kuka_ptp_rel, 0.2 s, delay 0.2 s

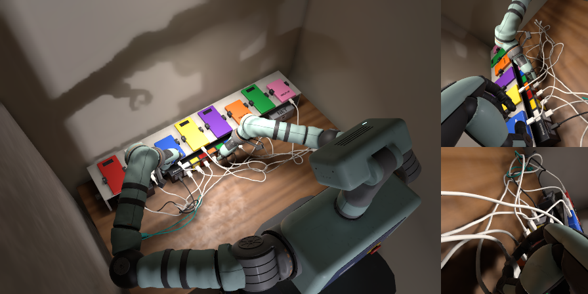R joints 44 19 -43 70 83 -66 -41, 510 -14 833, 22 1 -98, 2 100 1, 5, tips 16 26 91, 15 50 92, 6 38 52. L joints 48 67 -38 103 120 -77 -17, 473 228 1042, 9 2 -100, -26 97 0, 9, tips 15 -24 90, 14 -55 92, 5 -36 62. Torso joints 316. Base. Camera -86 446 2074, 44 -32 -84, -56 -83 2

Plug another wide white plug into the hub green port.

R: PTP_REL {A1 0.18, A2 -0.13, A3 0.08, A4 -0.51, A5 0.19, A6 0.04, A7 -0.37}
R: GRIP(0.0)
L: PTP_REL {A1 0.02, A2 -0.03, A3 -0.01, A4 -0.06, A5 0.01, A6 -0.02, A7 -0.03}
L: GRIP(9.2)
